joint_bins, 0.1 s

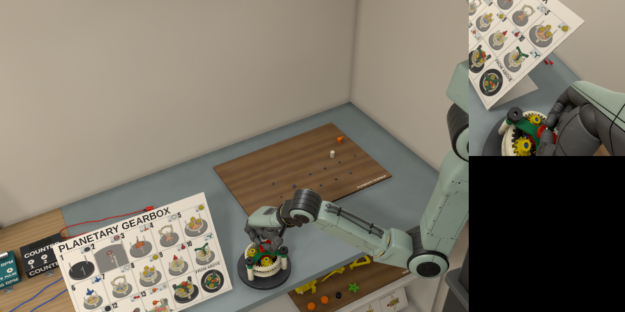R joints -62 1 120 -19 -87 28, 343 400 93, 1 3 -100, 87 50 2, 0, tips 23 43 128, 24 70 130, 8 53 90, -13 48 80. Torso joints 668. Base. Camera -620 694 1271, 75 -18 -64, -30 -95 -8

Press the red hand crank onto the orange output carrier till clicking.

128 128 127 129 129 128 1 128 128 128 128 128 128 128 128 128 128 128 128 128 128 128 128
